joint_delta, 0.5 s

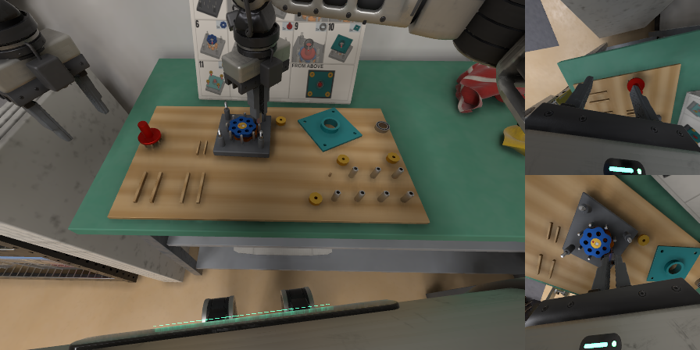R joints 94 18 -92 84 -86 90 -149, 472 -38 93, 0 -1 -100, 59 -81 1, 11. L joints 103 58 -97 103 98 -93 103, 438 276 127, 0 1 -100, 85 -53 0, 67. Torso joints 378. Base. Head -6 56. Camera 111 -7 389, 56 -6 -83, -11 -99 0

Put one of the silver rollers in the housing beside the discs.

R495500497500495494506489 L500500500500500500500499 B500500500
